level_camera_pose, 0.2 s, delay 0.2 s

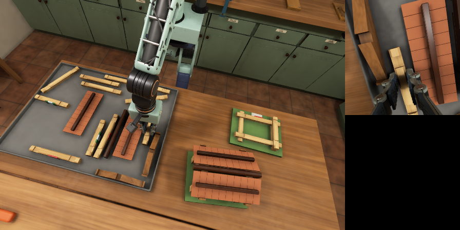R -50 634 288, 0 100 -1, -98 0 19, 19. Base. Camera 671, 7 87 49, 100 -8 0
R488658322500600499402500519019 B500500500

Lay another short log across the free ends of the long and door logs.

R495642322500600499402500519000
